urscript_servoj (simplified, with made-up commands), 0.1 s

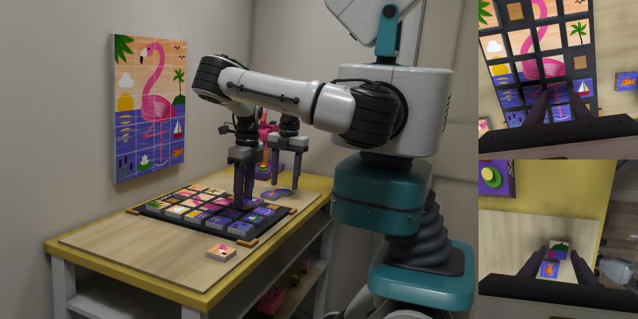R joints 96 65 -109 117 -94 77 -35, 392 -298 46, 0 0 -100, -100 6 0, 64. L joints 99 2 -110 87 100 -71 81, 419 -45 51, 0 0 -100, -1 -100 0, 48. Torso joints 281. Base. Camera -92 993 455, 44 -86 -24, -88 -47 6
right: servoj([1.6691, 1.1404, -1.8940, 2.0398, -1.6364, 1.3459, -0.6085])
right: rq_move(127)
left: servoj([1.7198, 0.0396, -1.9230, 1.5259, 1.7403, -1.2310, 1.4217])
left: rq_move(159)
set_torso([0.281])
set_base([0.000, 0.000, 0.0000])

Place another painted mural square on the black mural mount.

right: servoj([1.6463, 1.1337, -1.9016, 2.0344, -1.6565, 1.3241, -0.6034])
left: servoj([1.7039, 0.0332, -1.9265, 1.5056, 1.7432, -1.2330, 1.4077])
left: rq_move(164)
